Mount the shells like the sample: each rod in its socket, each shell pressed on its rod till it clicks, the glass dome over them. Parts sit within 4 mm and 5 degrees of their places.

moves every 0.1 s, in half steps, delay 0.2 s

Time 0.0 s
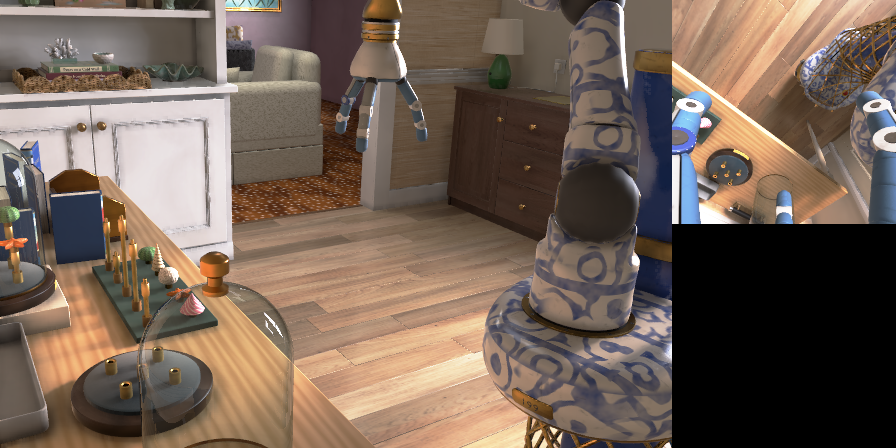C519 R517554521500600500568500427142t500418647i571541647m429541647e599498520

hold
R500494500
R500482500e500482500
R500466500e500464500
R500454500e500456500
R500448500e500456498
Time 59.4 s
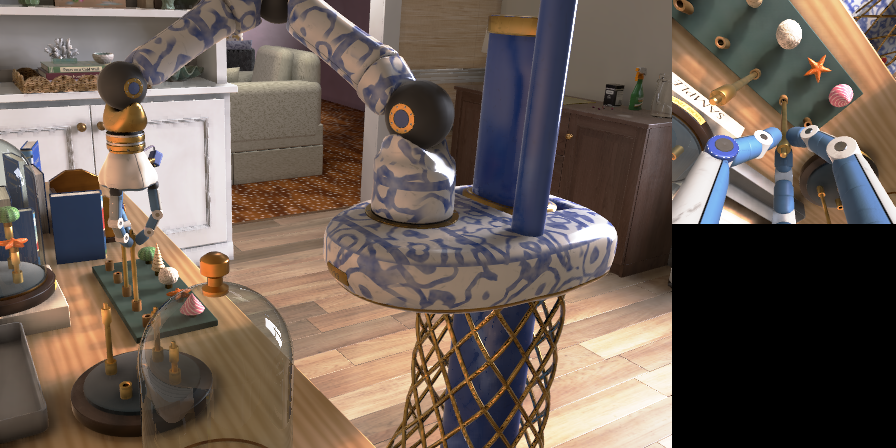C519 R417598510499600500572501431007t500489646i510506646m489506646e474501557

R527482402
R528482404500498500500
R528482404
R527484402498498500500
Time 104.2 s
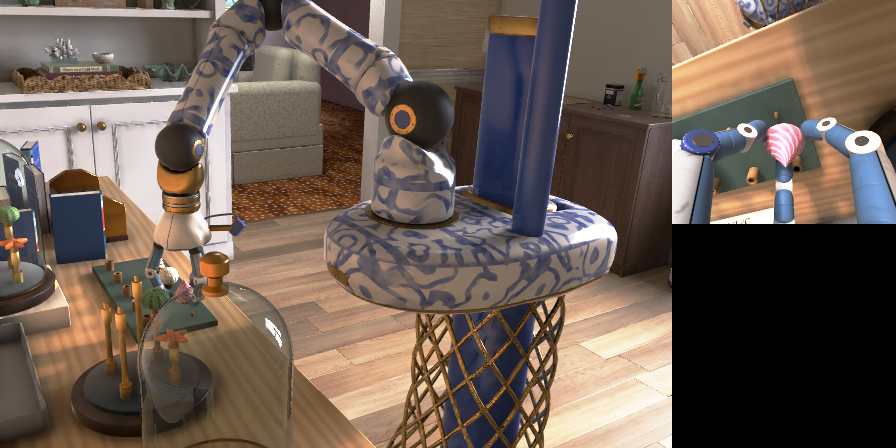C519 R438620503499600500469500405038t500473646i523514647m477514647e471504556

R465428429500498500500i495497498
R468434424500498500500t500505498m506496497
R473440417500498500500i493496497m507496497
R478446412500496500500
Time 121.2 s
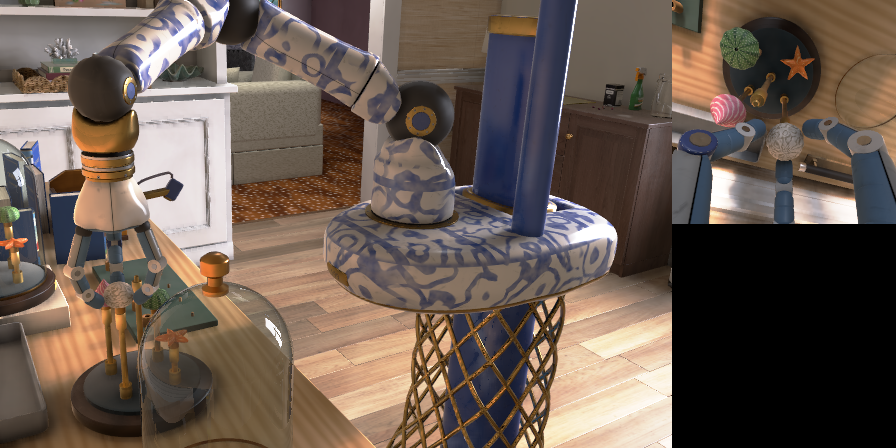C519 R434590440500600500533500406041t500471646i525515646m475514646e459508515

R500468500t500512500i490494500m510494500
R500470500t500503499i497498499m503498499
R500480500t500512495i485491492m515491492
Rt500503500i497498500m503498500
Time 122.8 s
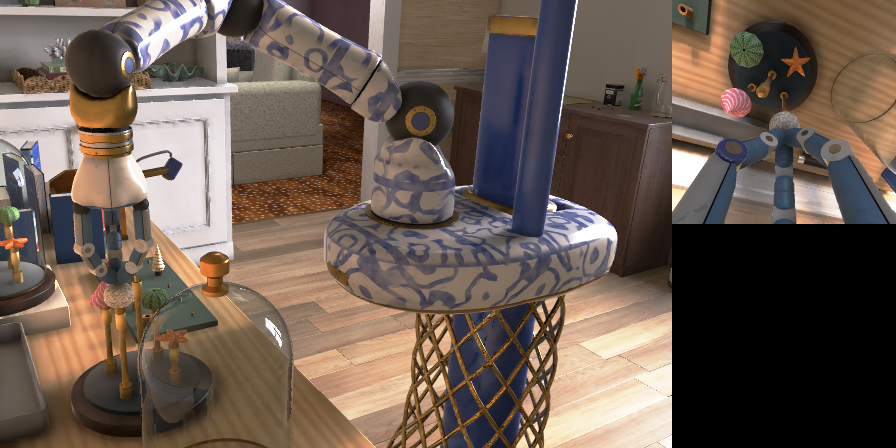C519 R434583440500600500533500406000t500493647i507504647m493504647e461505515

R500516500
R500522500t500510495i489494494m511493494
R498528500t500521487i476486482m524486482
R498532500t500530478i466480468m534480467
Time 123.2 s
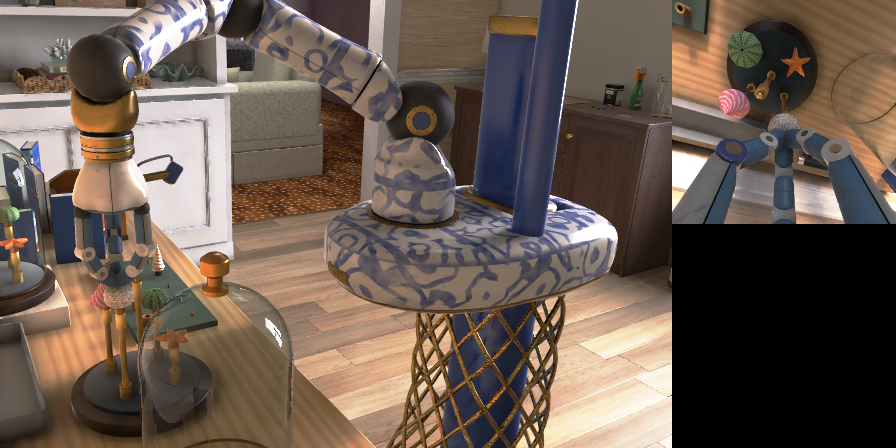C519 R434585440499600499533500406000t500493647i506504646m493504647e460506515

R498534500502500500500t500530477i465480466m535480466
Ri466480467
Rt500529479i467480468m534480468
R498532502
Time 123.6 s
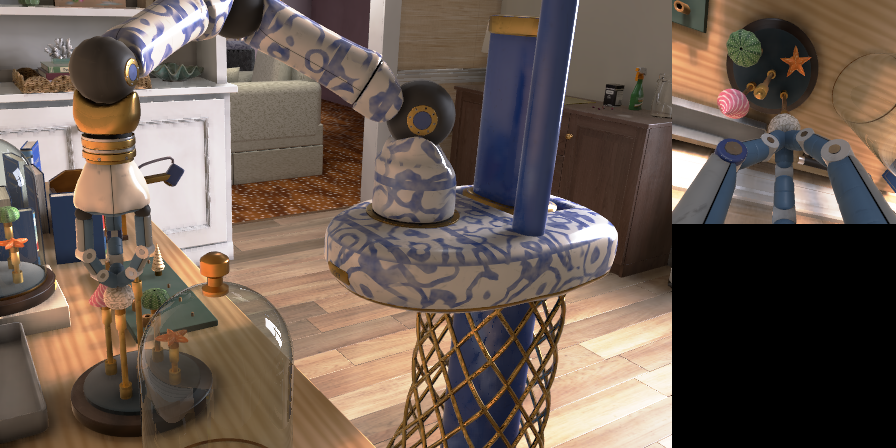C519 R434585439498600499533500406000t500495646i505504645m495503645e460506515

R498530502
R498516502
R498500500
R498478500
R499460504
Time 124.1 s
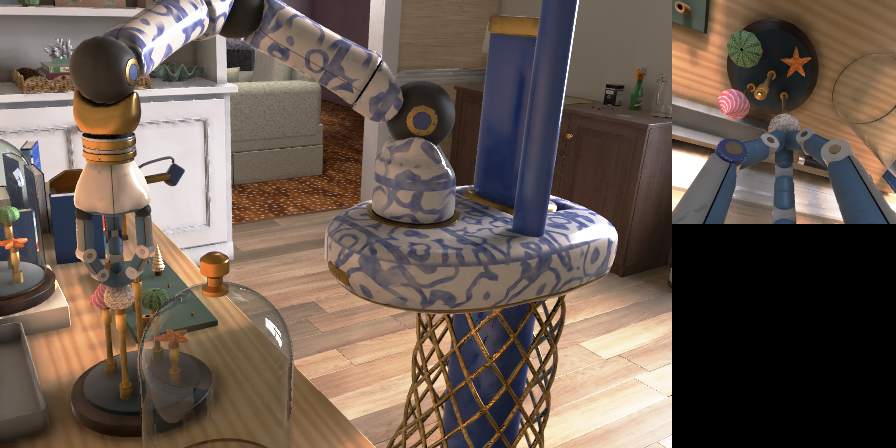C519 R434585440499600500533500406000t500495646i505504645m495503645e461506515

R498468523
R494492546500502500500t500528479i467480468m533481468
R487512573500504500500t500518487i477486480m523486480
R484522592t500496497i499499495m502499495
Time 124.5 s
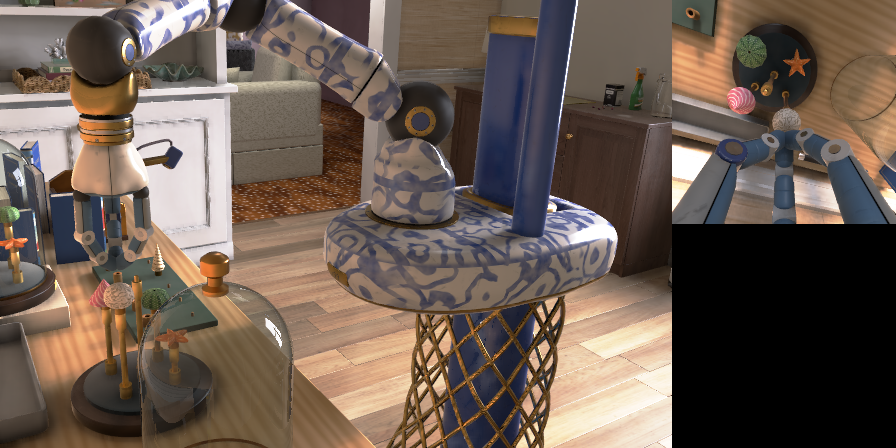C519 R434579441499600500533500406000t500495646i505504645m495503646e462503517

R482526603500504500500t500481500i516508501m485508500
R482528605t500481501i517510502m483510502
R482528603500504500500i515509503m485509503
R482528603502504498500
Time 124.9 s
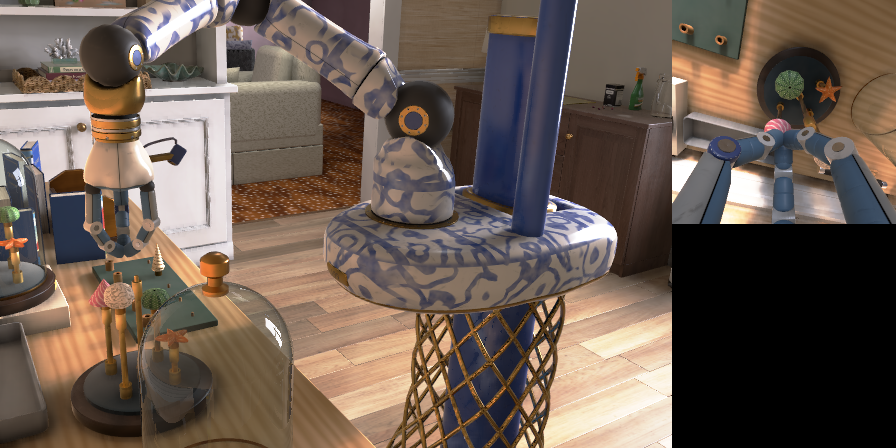C519 R430584460499600500530500405002t500489645i507504644m493504644e464501533

R482528605502504498500
R482528603500504500500
R482530603
R484530602502504500500
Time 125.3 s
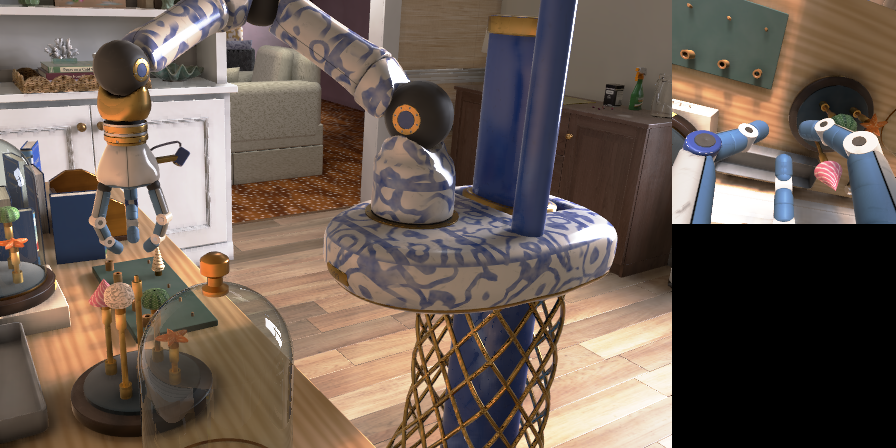C519 R426590483500600500528500404035t500474647i522513647m478512647e469502549

R484530602502504500500
R484530602502504500500
R484532602500504500500
R484532602500504502500
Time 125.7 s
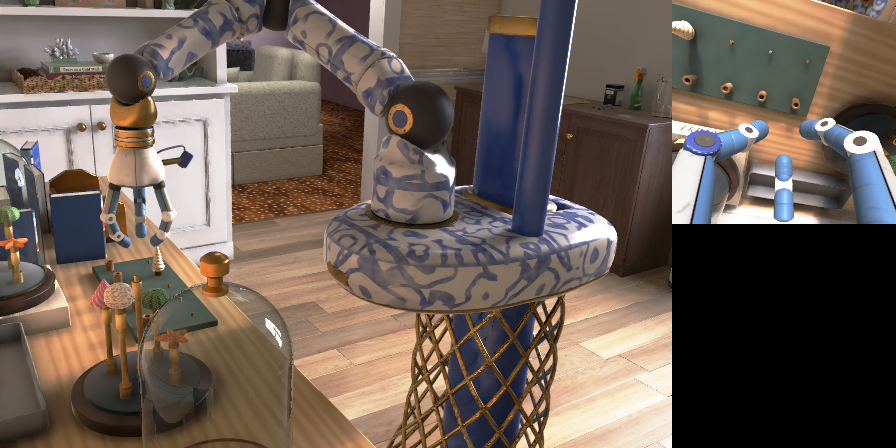C519 R422596506499600500525500403035t500474647i522513647m478513647e475505563

R486532602502504502500
R486532602502504500500
R487534596500504500500
R489536587
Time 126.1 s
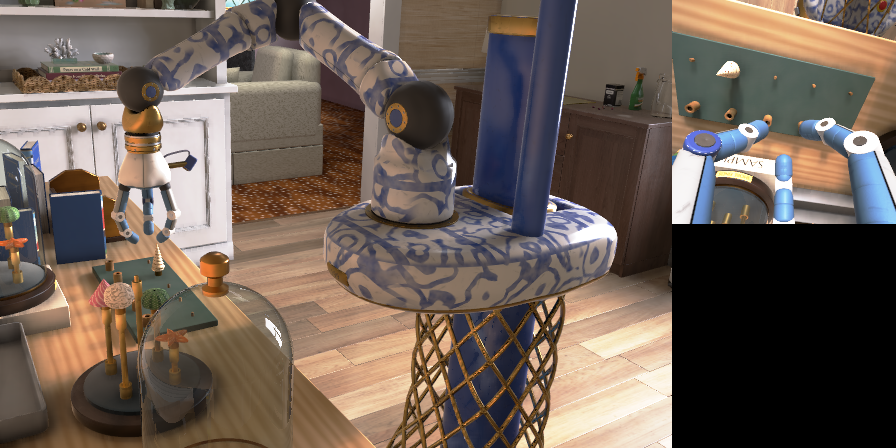C519 R419604529499600500522500403035t500474647i522513647m478513647e481510573

R491530567502502502500
R494524544
R497514519
R499504504500502500500
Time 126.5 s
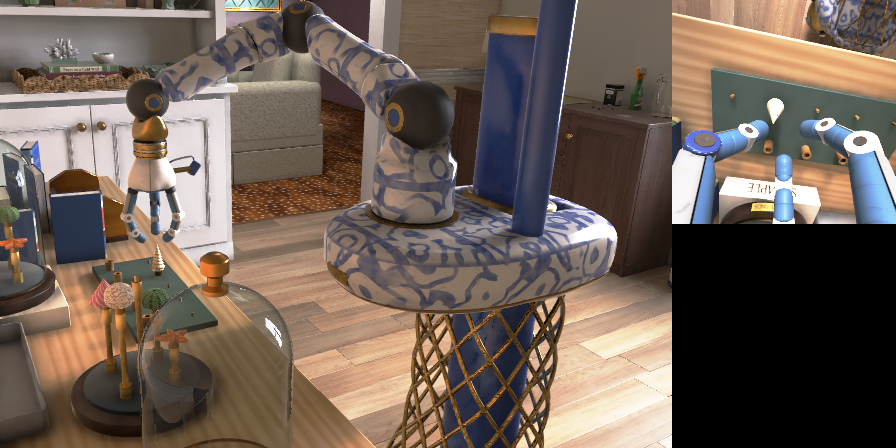C519 R416611548499600500520500402035t500474647i522513647m478513647e484516580

hold
hold
hold
R502516500
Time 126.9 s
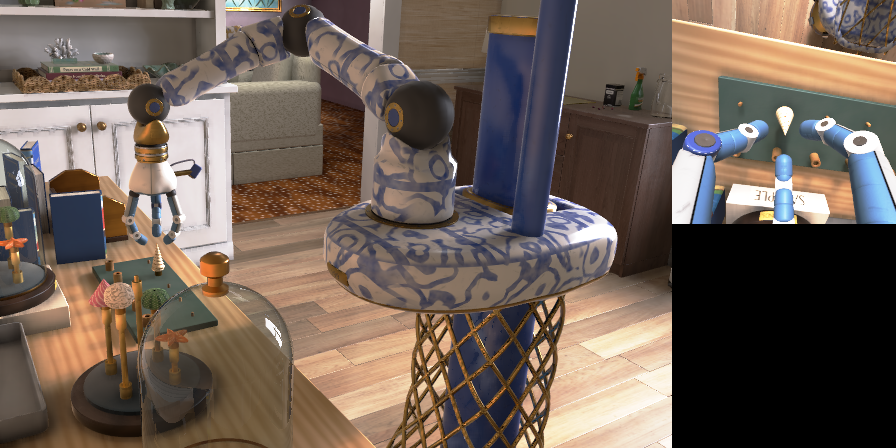C519 R416613550499600500519500402035t500474647i522513647m478513647e485517581

R502532500
R500544500
R500550498
R500544498
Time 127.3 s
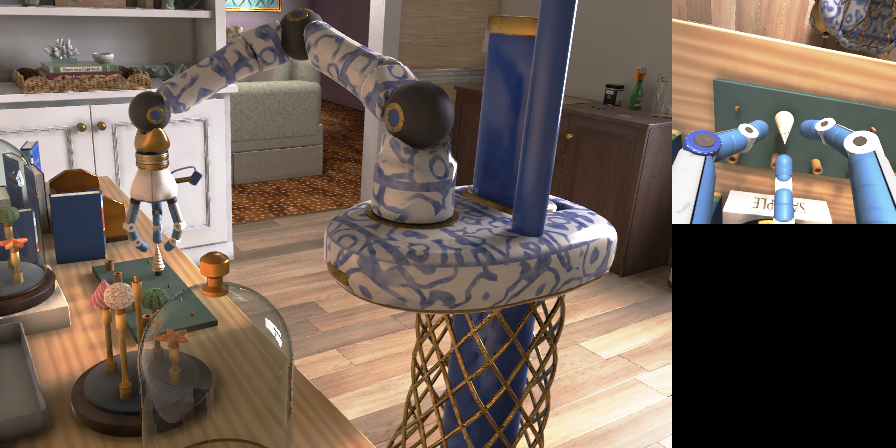C519 R416618550499600500519500402035t500474647i522513647m478513647e484519581

R500532500
R500518502
hold
hold
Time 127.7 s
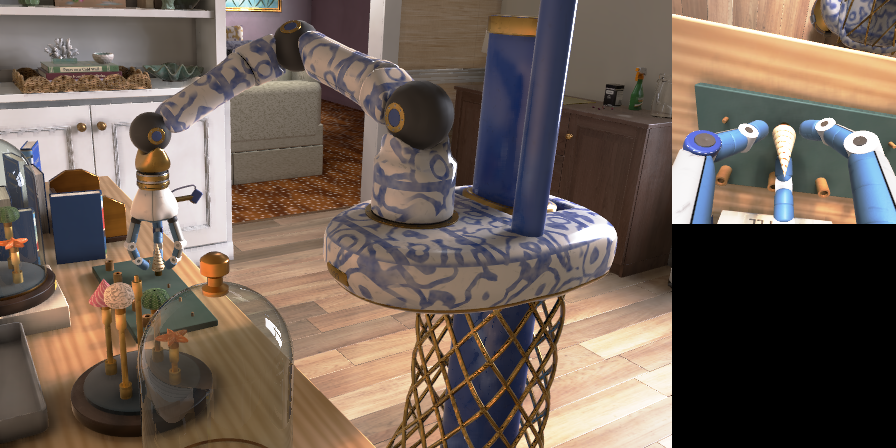C519 R416626550500600500519500402035t500474647i522513647m478513647e481524581

Rt500503500i498499500m503499500
Rt500505500i496498500m505497500
Rt500505500
Rt500505500i496498500m505497500
Rt500505500i496497500m505497500
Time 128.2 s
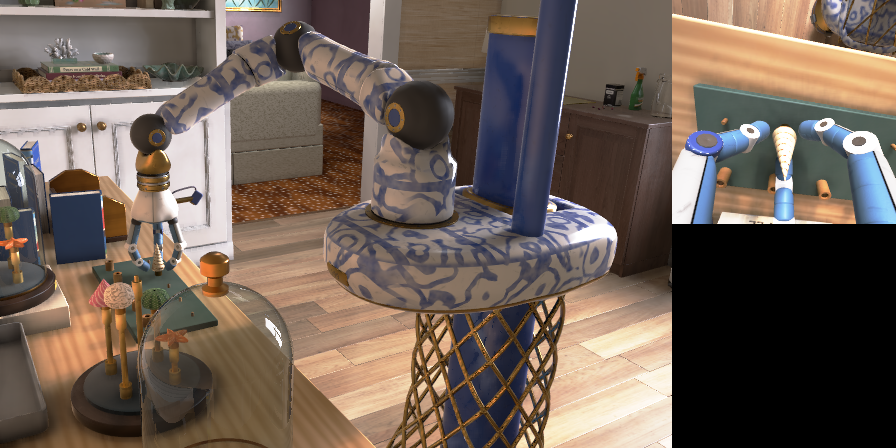C519 R416626550499600500519500402031t500477647i521512647m480512647e481525581

Rt500505500i496497500m505497500
Rt500505500i496497500m505497500
Rt500501499i499500499m502499499
Rt500505497i493496496m507496496
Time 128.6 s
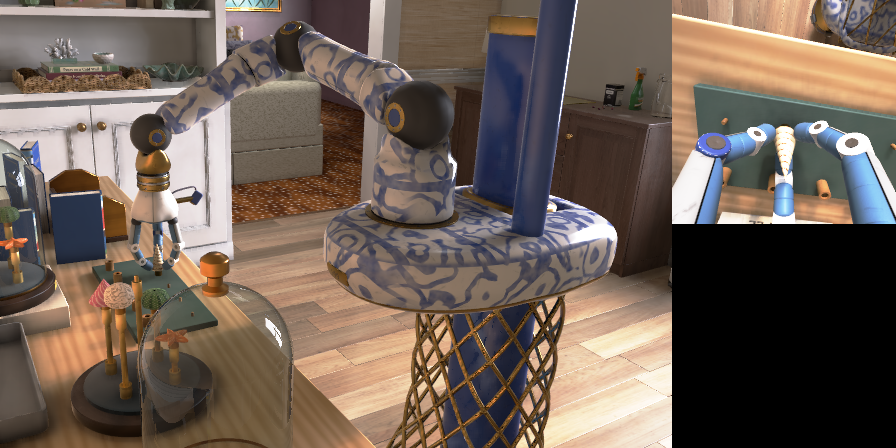C519 R416626550499600500519500402020t500483647i517509647m485509647e481525581

Rt500510495i487493493m513492492
R500498500t500514494i483491491m517490490
R502484498t500513494
R503472491
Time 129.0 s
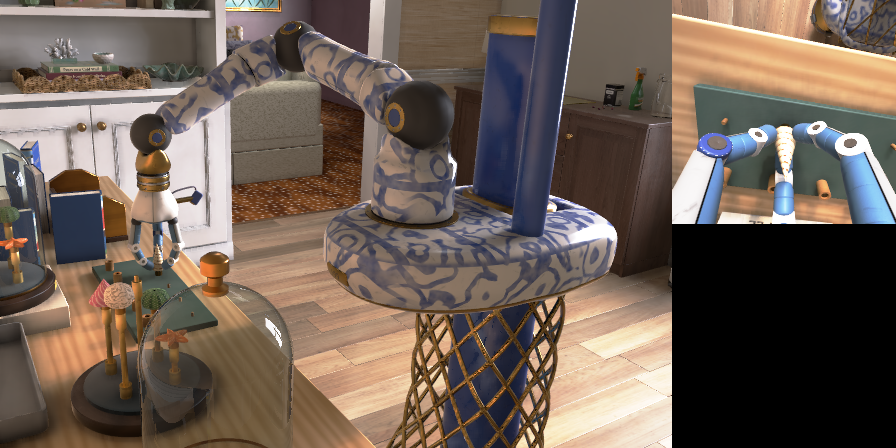C519 R416626550499600500519500402017t500484646i515509646m486508647e481525581

R505466473
R510464452500498500500
R514458430
R518452418
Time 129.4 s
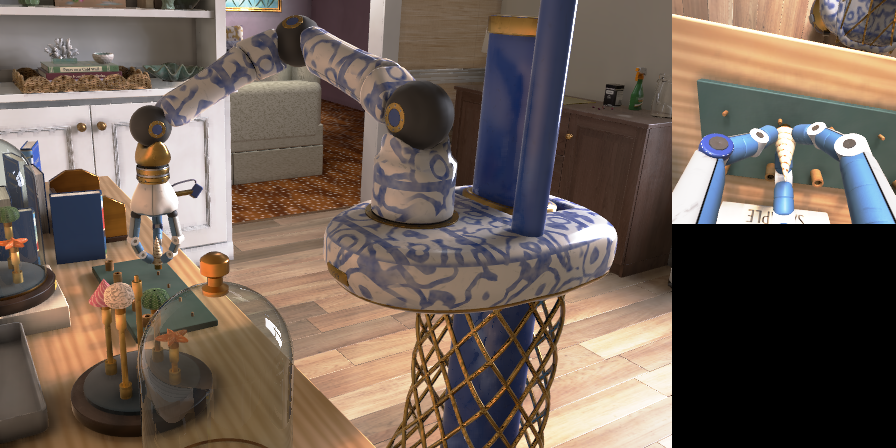C519 R417621548499600500519500402016t500485646i515509646m486507646e482521580

R519450413500498498500
R519450413
R519450411
R519450411500498500500
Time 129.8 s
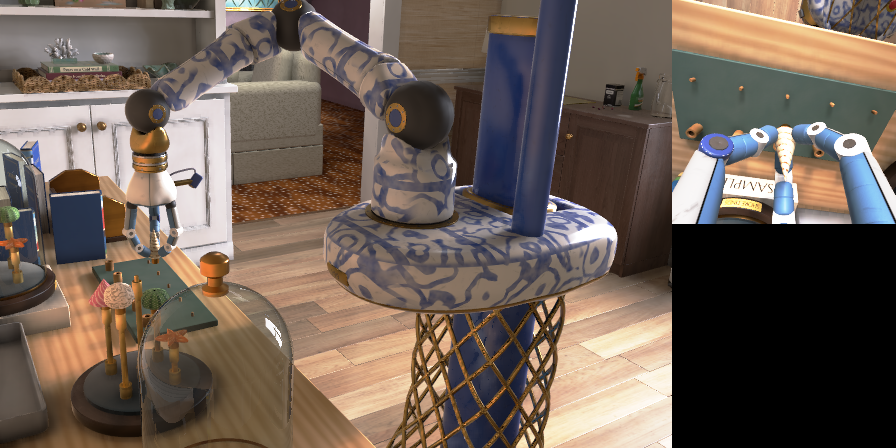C519 R420611531499600501521501402016t500485646i515509646m486507646e480513575

R519450411
R517452412
R517454412
R519454411498498498500
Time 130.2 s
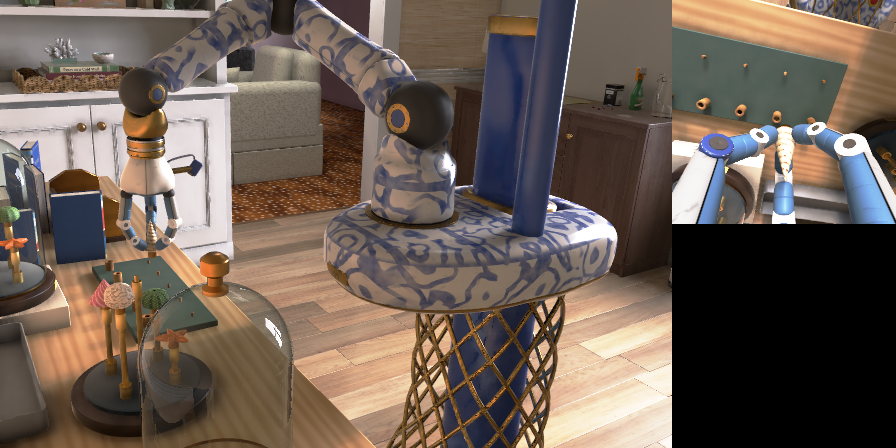C519 R424600511499600501522501402016t500485646i515509646m486507646e476506566

R518454409
R516456410500498500500
R516456410500498500500m517492490
R518456409
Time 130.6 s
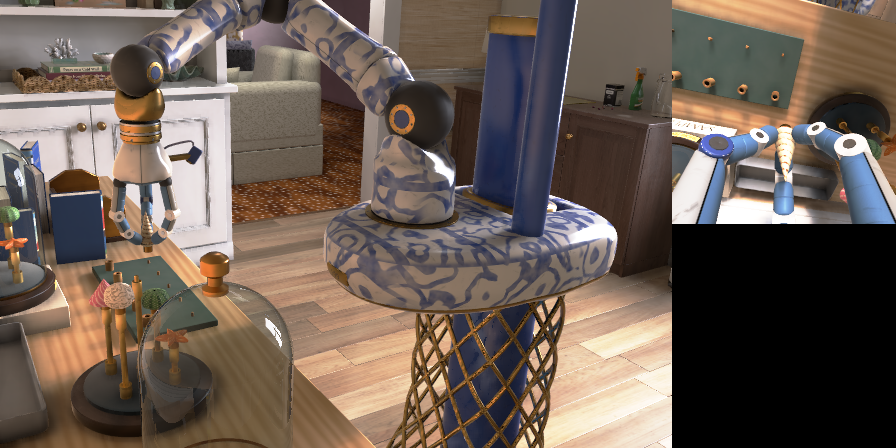C519 R428590491499600500522500403016t500485646i515509646m486507646e473501555

R518456409
R518458409500498500500
R517460414
R516466420498498500500
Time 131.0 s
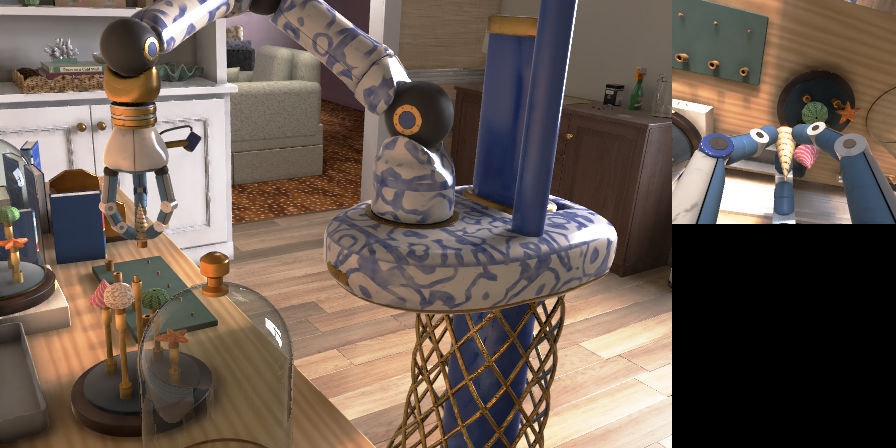C519 R432580471499600500523501403016t500485646i515509646m487508646e469497541

R511478437
R509488458
R504496479
hold
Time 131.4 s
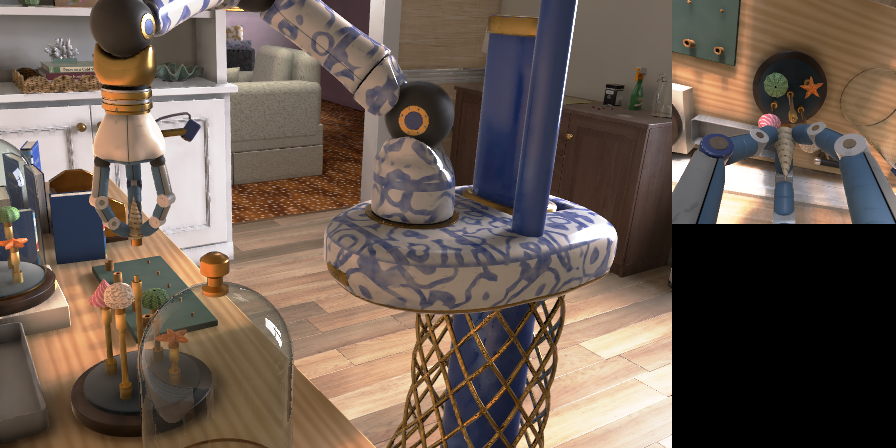C519 R436573454499600500525500403016t500485646i515509646m487508646e467496528

hold
hold
R500512500
R498526502
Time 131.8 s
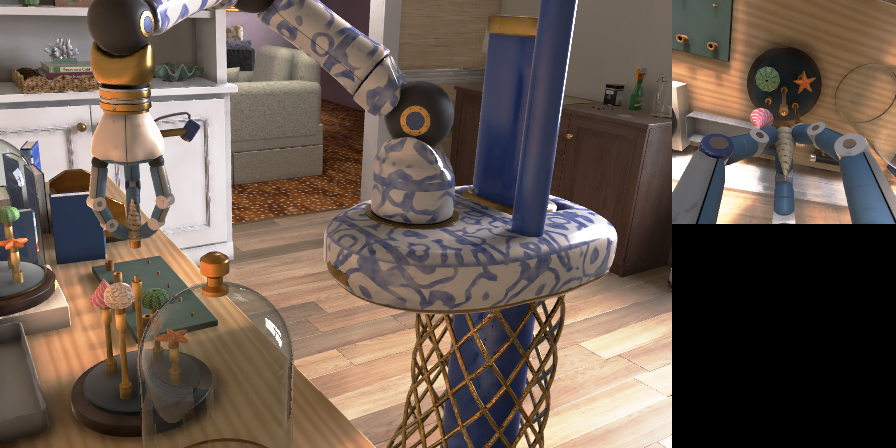C519 R436573451499600500525500403016t500485646i515509646m487508646e467496526

R498536502
R500536500
R500530500
R500522502
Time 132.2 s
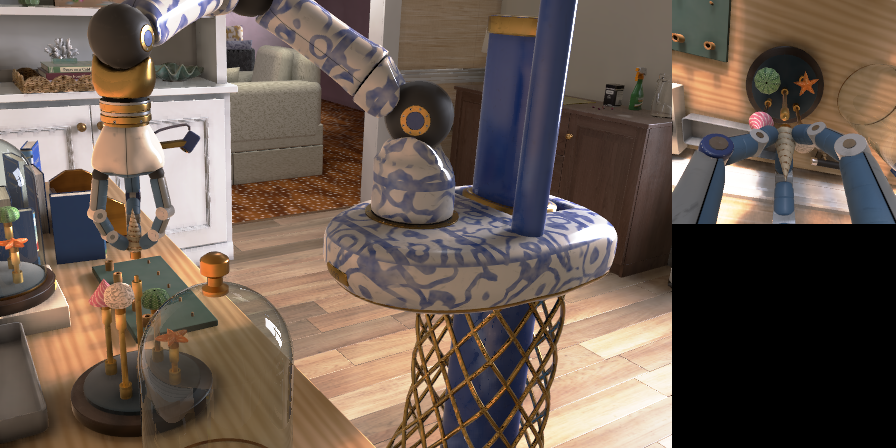C519 R436578451499600500525500403016t500485646i515509646m487508646e465498526

R500518500
R500516500
R500510500
R500502500500500498500
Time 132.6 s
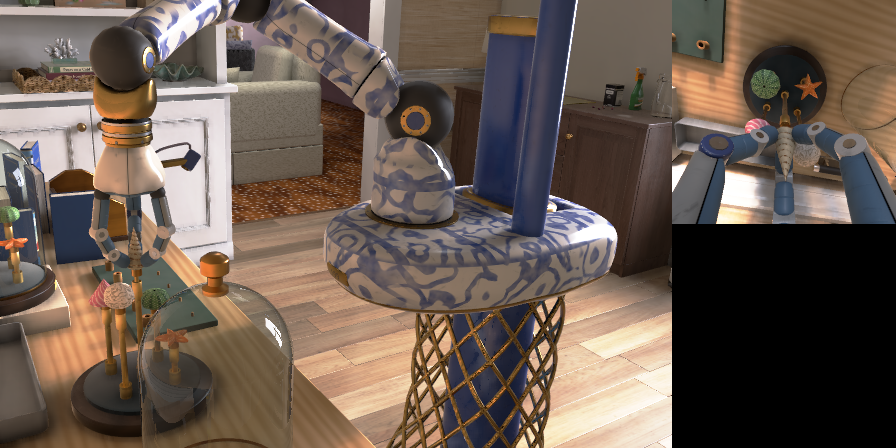C519 R436583451499600500525500403016t500485646i515509646m487508646e464500526

hold
hold
R500508502t500515492i481488488m520489487
R500518500t500523485i471483478m530483476
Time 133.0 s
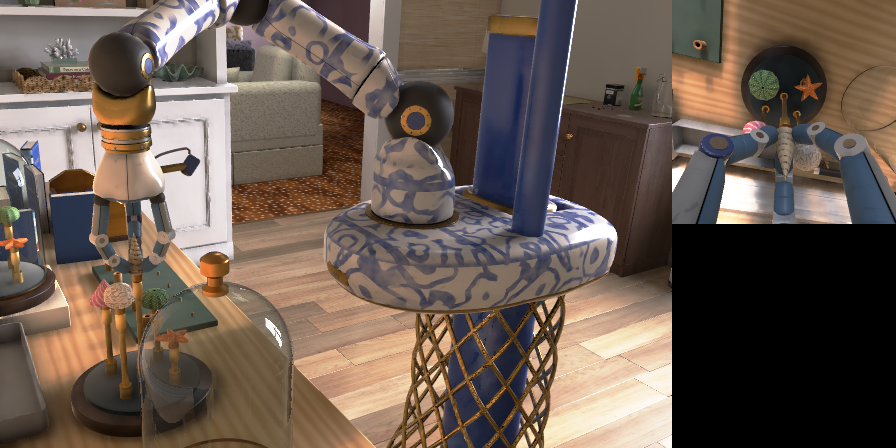C519 R436585451500600500525500403016t500485646i515509646m487508646e463501526

R500526500t500527482i467480472m534481471
R498532500t500527482i466481472m534480471
R498530502i466481473
hold
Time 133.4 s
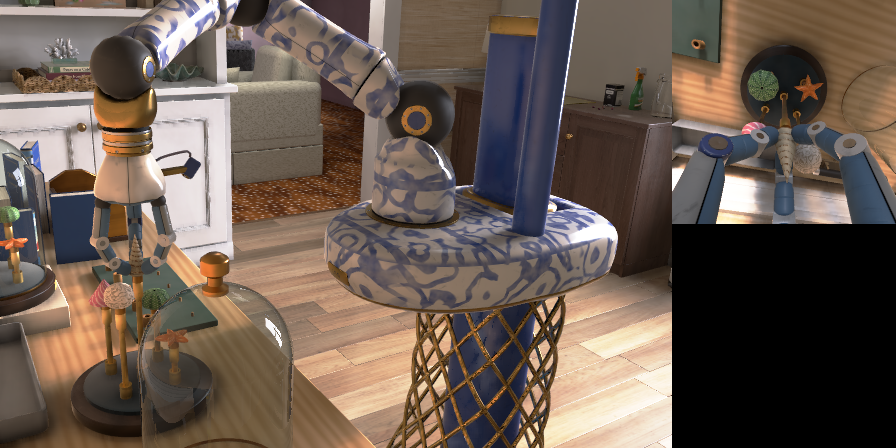C519 R436586451499600499525500403014t500486645i515508645m487507645e463502526

R498530500
hold
R498528502
R498522502
R498512500
R498504500
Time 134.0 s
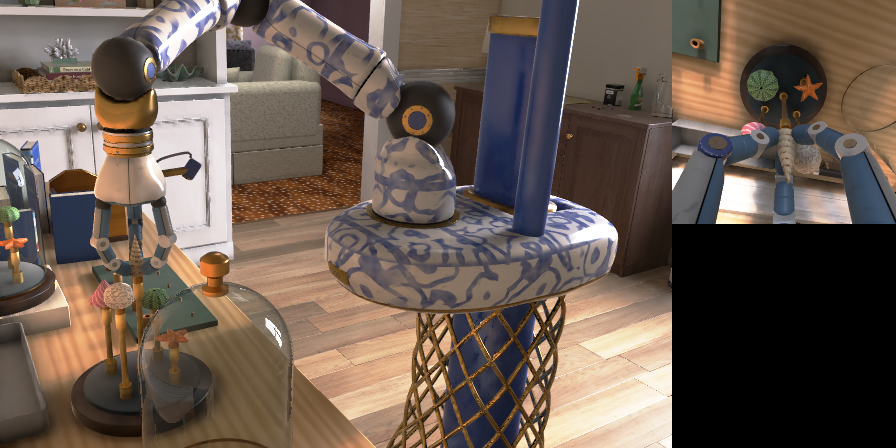C519 R436586451499600499525499403014t500486644i515508645m487508645e463502526

R498498500t500520489i473485482m527484481
R500498502t500507497i490494495m510494495
R500498500t500500499i500501500m500501500
Rt500499500i501501500m499501500
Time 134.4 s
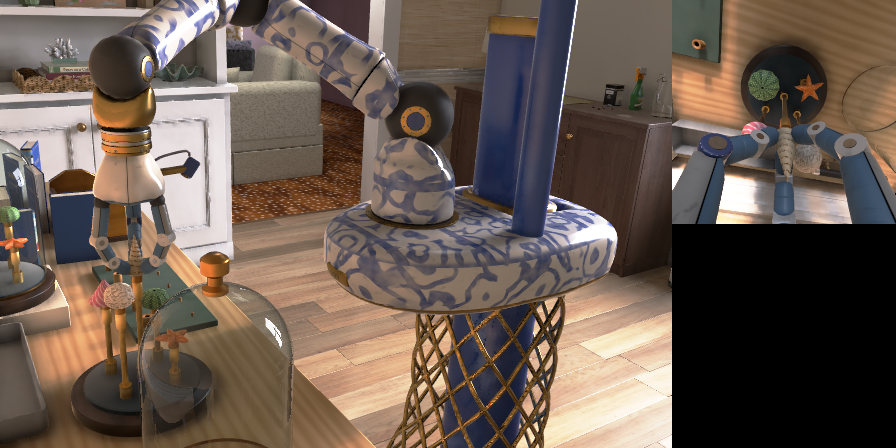C519 R436585451500600500525500403014t500486645i515508645m487507646e463502526

R500500500t500499499i501501499m499501499
Rt500498499i501501499m499501499
Rt500498499i502501499m498501499
hold
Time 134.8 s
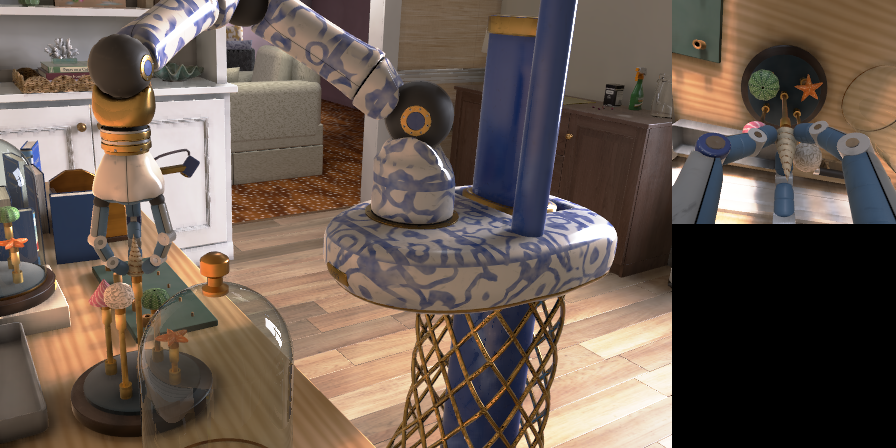C519 R436585451500600500525500403019t500484645i517510646m485509646e463501526

R500496500t500498500i501500500m497501500
R500482500t500497501i501500501m497502501
R500464500500502500500t500497502i501501501
R500444500500510502500t500497502i501501501m498501501
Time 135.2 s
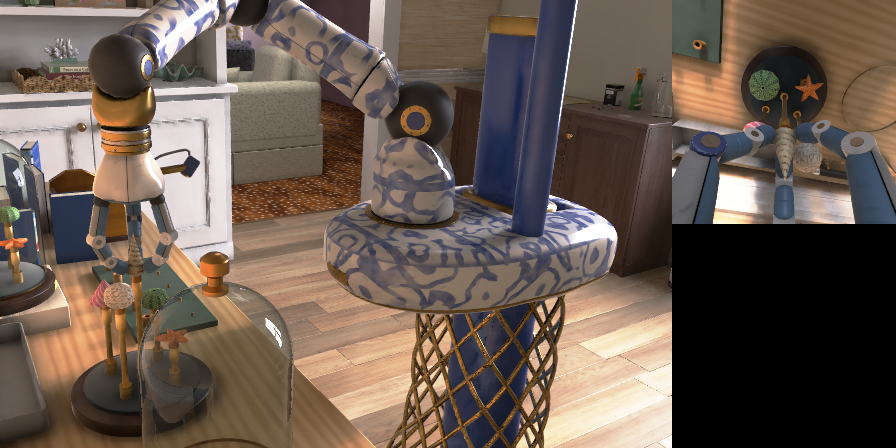C519 R436585451500600500525500403023t500482644i518510645m483510645e463501526

R500428500500520502500t500494501i504503501m496502501
R502420500498528502500t500492501i506504501m493504501
R504422499498530500500t500493500
R508442499498528500500
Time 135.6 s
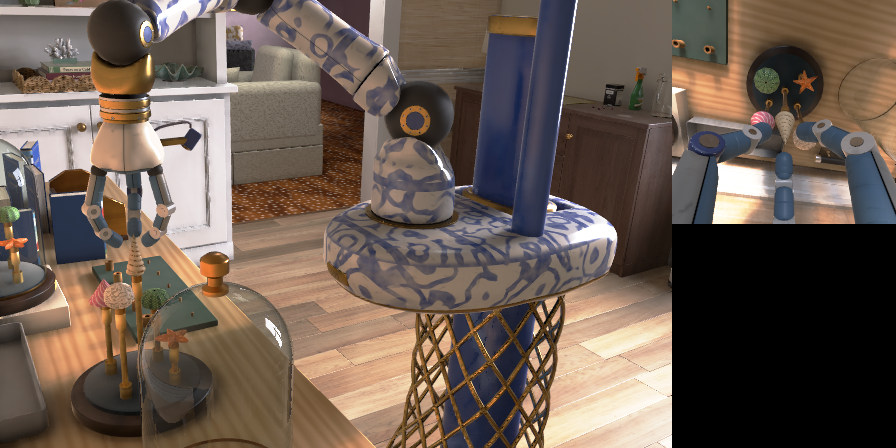C519 R436573451499600500517500401029t500477646i520511646m480511646e467496526

R511466494498526500500i502501500
R517478491500528502500
R519480491500530502500
R523480490498534500500
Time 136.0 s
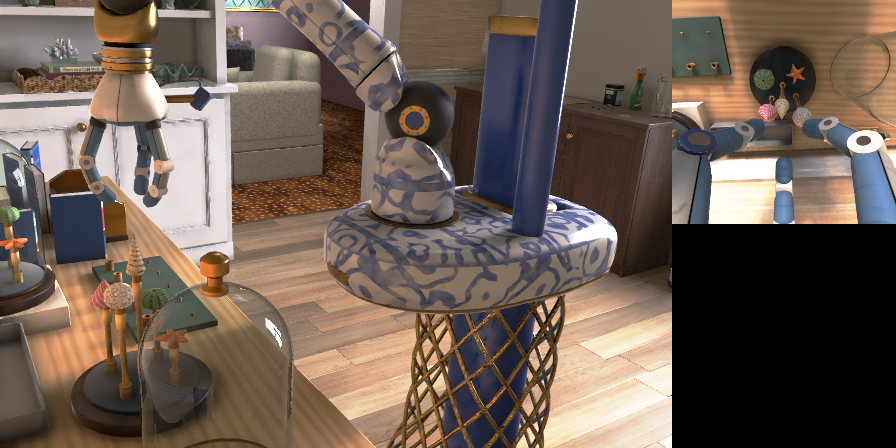C519 R438560451498600498495498400043t500471646i525515647m474515647e472489526

R523482492496536501500
R525484490496536501500
R525484490496536501500
R525484490496536501500
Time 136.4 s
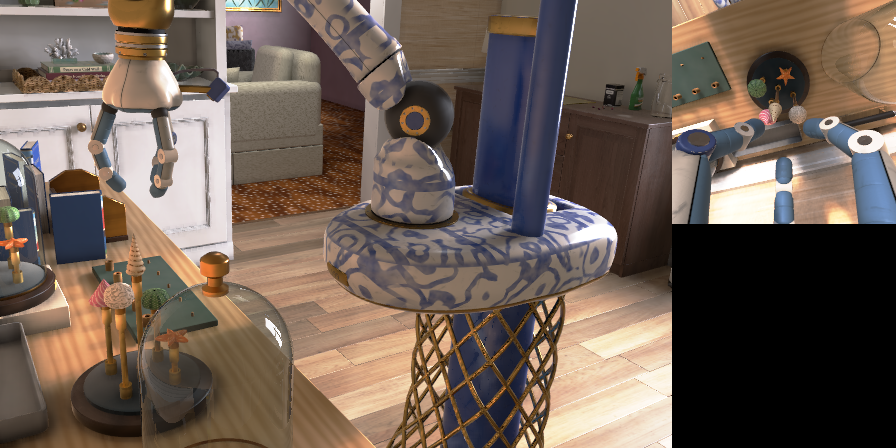C519 R442556449496600498470497405043t500470646i526515647m474515647e477484524

R527486489496536501500
R526486487496536501500
R527486489498536500500
R527488489496536501500
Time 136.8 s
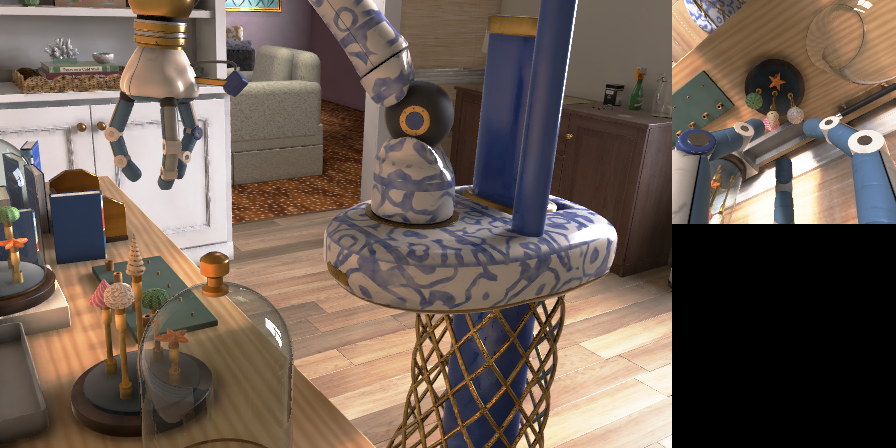C519 R448553446494600496445494417043t500470646i526515647m474515647e483479523

R525490490496534501500
R523494490496532501500
R521496490496528501500
R515500493498520500500
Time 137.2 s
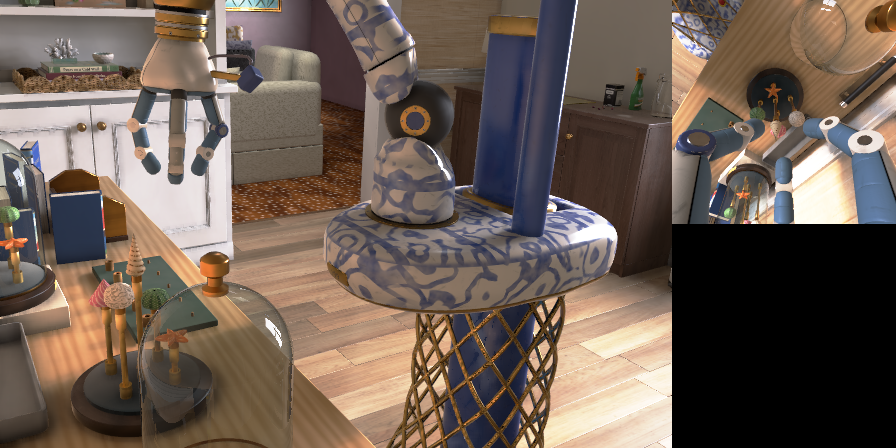C519 R454550444492600495425491435043t500470646i526515647m474515647e489474521

R509502496498512498500
R506502497498506498500
R502500500500502500500
hold
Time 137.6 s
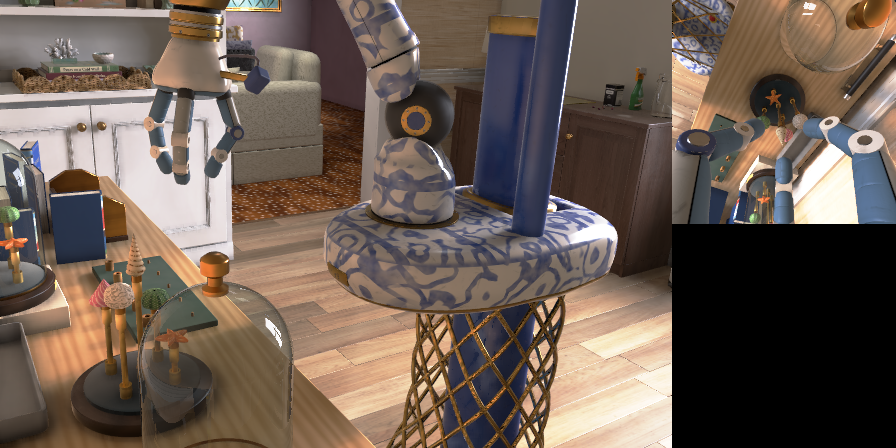C519 R457550442491599495415490448043t500470646i526515647m474515647e493472519

hold
B500501500
B501507500
B504518500
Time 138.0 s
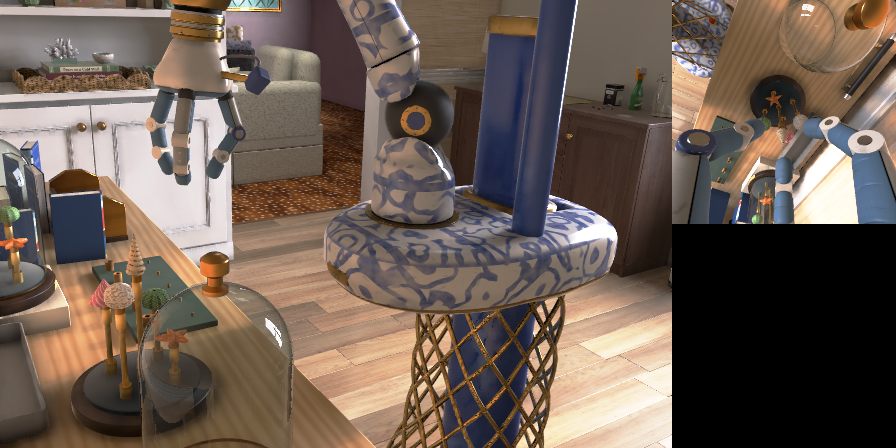C519 R457550442491599495415490449043t500470646i526515647m474515647e493472519

B506531500
B508540500
B509546500
B509549500
